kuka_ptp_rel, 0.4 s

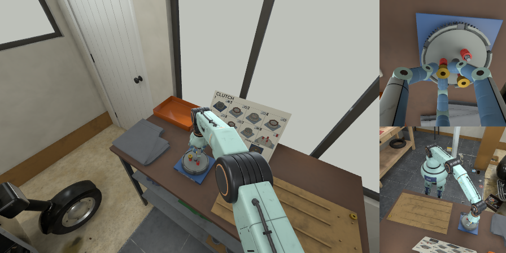R joints -46 71 39 -3 67 -107, 486 506 90, 1 1 -100, -90 44 0, 17, tips 0 -17 146, 15 8 146, -14 8 146. Torso joints 321. Base. Camera 36 256 776, 59 40 -70, 56 -83 0

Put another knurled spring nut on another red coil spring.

PTP_REL {A1 0.07, A2 -0.16, A3 0.34, A4 0.11, A5 -0.18, A6 51.47}
GRIP(2.0)
SET_thumb({thumb_x 0.0, thumb_y -1.1, thumb_z 1.0})
SET_middle({middle_x -0.1, middle_y 0.9, middle_z 1.0})
